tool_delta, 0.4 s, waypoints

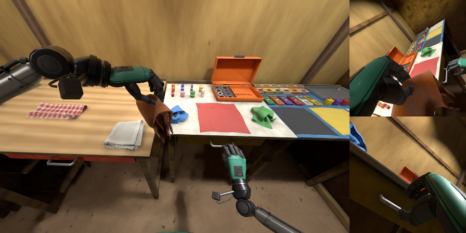R 245 514 317, 2 45 89, 0 -89 45, 31, tips 15 25 124, 21 71 125, 4 71 125, -13 72 122, -28 74 109. L -58 198 299, 38 90 20, -81 43 -41, 5, tips 15 -41 122, 19 -62 126, 3 -61 125, -13 -55 123, -28 -56 109. Base. Head 0 32. Camera 1261, 0 66 75, 100 0 0

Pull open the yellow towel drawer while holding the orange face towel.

R501500556495499500501t500498501i500499500m500499500r500499500l501499500 L500500500500500500495t505474487i501521492m501510496r500502499l500499500 B500500500 E500500
